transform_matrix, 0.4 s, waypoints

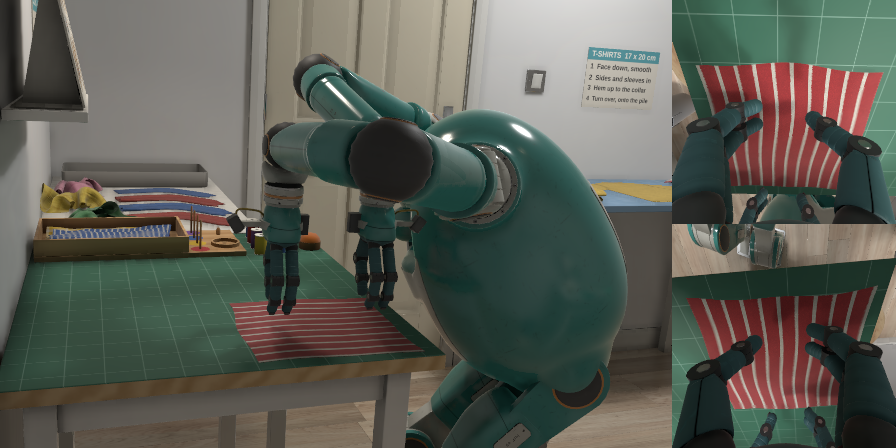R 225 207 54, 1 1 -100, -31 95 0, 48, tips 0 -33 146, 12 32 147, -12 32 147. L 374 258 55, 3 2 -100, 30 -96 0, 47, tips 0 33 146, 12 -32 147, -12 -32 147. Base. Camera 294 1308 412, -1 -98 -22, -100 -1 6
right matrix: -0.952 -0.305 0.014 0.225 -0.305 0.952 0.010 0.207 -0.017 0.005 -1.000 0.054; gripper: 0.048; thumb: 0.000 -0.033 0.146; index: 0.012 0.032 0.147; middle: -0.012 0.032 0.147
left matrix: 0.955 0.296 0.035 0.374 0.295 -0.955 0.016 0.258 0.038 -0.005 -0.999 0.055; gripper: 0.047; thumb: 0.000 0.033 0.146; index: 0.012 -0.032 0.147; middle: -0.012 -0.032 0.147
base: 0.000 0.000 0.000

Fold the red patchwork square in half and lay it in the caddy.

right matrix: -0.953 -0.302 0.016 0.221 -0.301 0.953 0.011 0.205 -0.019 0.006 -1.000 0.026; index: 0.012 0.033 0.147
left matrix: 0.955 0.296 0.036 0.372 0.295 -0.955 0.016 0.256 0.039 -0.005 -0.999 0.027; gripper: 0.048; thumb: 0.000 0.034 0.145
